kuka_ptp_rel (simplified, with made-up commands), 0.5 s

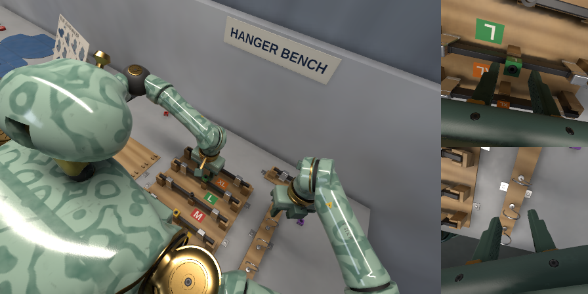R joints 109 80 -82 128 -124 127 -27, 374 -351 211, 0 0 -100, 51 -86 0, 36. L joints 109 0 -104 96 124 -90 121, 407 -67 101, 0 0 -100, -1 100 0, 40. Torso joints 266. Base. Camera 49 -261 751, 59 26 -76, 54 -83 14

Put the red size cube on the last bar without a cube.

R: PTP_REL {A1 0.15, A2 0.16, A3 0.06, A4 -0.02, A5 0.00, A6 0.20, A7 -0.28}
L: PTP_REL {A1 1.19, A2 17.07, A3 -0.49, A4 4.02, A5 1.14, A6 -2.80, A7 -4.35}
L: GRIP(50.2)
